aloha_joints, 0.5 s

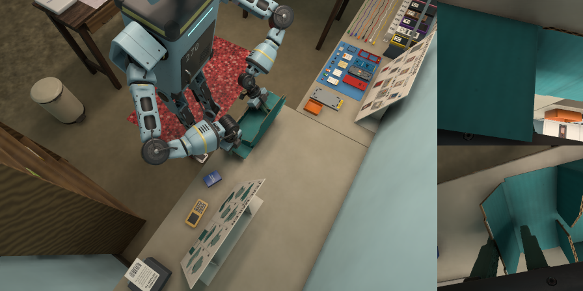R joints 65 49 -82 112 54 -78 70, 399 -233 44, 14 -2 -99, 10 100 -1, 29. L joints 84 16 -123 104 16 -72 114, 447 50 24, 69 -5 -72, 10 100 2, 3. Torso joints 506. Base. Camera 598 -639 1120, -23 33 -92, 86 52 -3
[1.474, 0.277, -2.151, 1.814, 0.277, -1.264, 1.997, 0.03, 1.140, 0.863, -1.436, 1.952, 0.943, -1.366, 1.222, 0.26, 0.506, 0.000, 0.000, 0.000]

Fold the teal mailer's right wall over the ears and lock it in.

[1.464, 0.264, -2.160, 1.800, 0.261, -1.276, 2.001, 0.00, 1.163, 0.865, -1.458, 1.952, 0.957, -1.355, 1.227, 0.00, 0.504, 0.000, 0.000, 0.000]
